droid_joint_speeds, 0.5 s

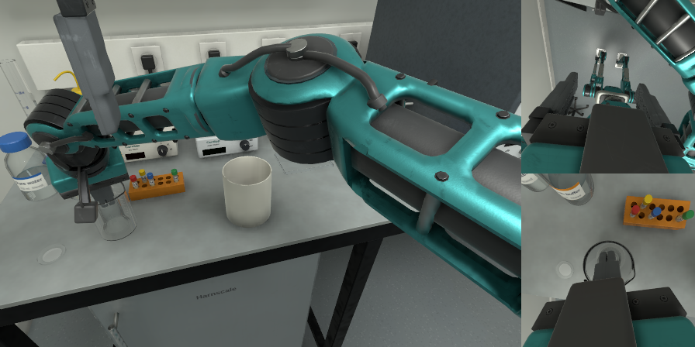R joints 96 -16 -112 49 -91 60 -126, 574 146 80, 41 11 -90, 27 -96 1, 1. L joints 135 30 -96 104 -48 97 -105, 336 85 339, 0 0 -100, 0 -100 0, 94. Torso joints 200. Camera 123 -23 428, 77 -21 -60, -26 -97 0

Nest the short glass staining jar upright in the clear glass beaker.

[0.01, 0.00, 0.01, 0.00, 0.01, 0.01, -0.01, 0.97, 0.00, 0.00, 0.00, 0.00, 0.00, 0.00, 0.00, 0.00, 0.000]
